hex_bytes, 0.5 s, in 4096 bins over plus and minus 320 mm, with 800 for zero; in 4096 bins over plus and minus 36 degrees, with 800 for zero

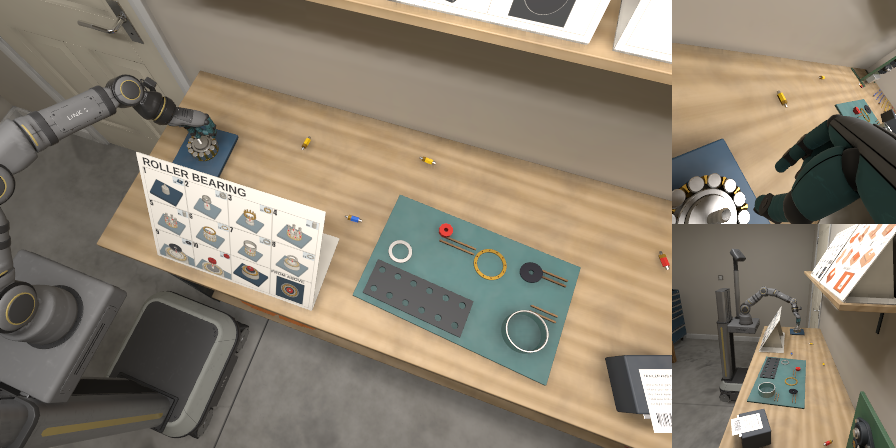R -382 888 599, 1 100 0, 100 -1 0, 15, tips 13 20 105, 13 60 106, 6 36 61. Base. Camera 1871, -5 93 36, 100 5 0

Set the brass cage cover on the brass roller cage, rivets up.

8008008008008008003F97FF7697F080188D7EC7FA800805800800800
